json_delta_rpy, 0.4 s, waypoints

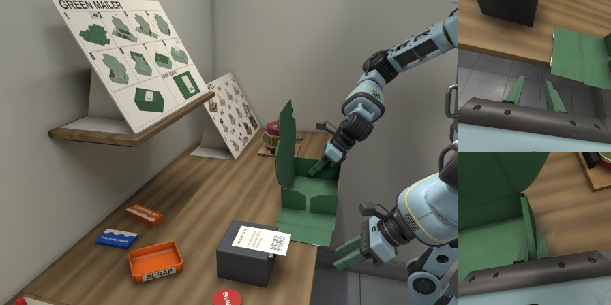R 437 -140 778, 60 -1 -80, -1 -100 0, 9. L 330 260 749, 71 -1 -70, -2 -100 0, 40. Base. Camera 363 966 1286, 29 -88 -38, -95 -31 -2

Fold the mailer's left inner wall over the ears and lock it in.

{"right": {"position": {"x": -0.5, "y": 0.2, "z": -3.1}, "rotation": {"roll": 0.0, "pitch": 0.1, "yaw": 0.1}, "grip": 0.00}, "left": {"position": {"x": 31.0, "y": -7.8, "z": -6.4}, "rotation": {"roll": -2.1, "pitch": 0.4, "yaw": -0.5}, "grip": 0.40}, "base": {"forward": 0.1, "left": 0.1, "turn_left": 0.0}}
